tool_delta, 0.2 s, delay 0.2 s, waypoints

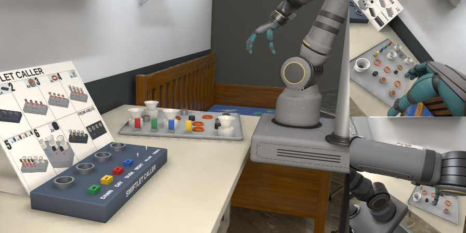R 321 104 1421, 0 100 0, -97 0 23, 72, tips 13 -5 104, 20 78 106, 5 82 105. Base. Camera 395, 0 24 97, 100 -1 0

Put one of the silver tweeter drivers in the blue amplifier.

R479560540500500486482t500508501i500490500m500488500 B500500500
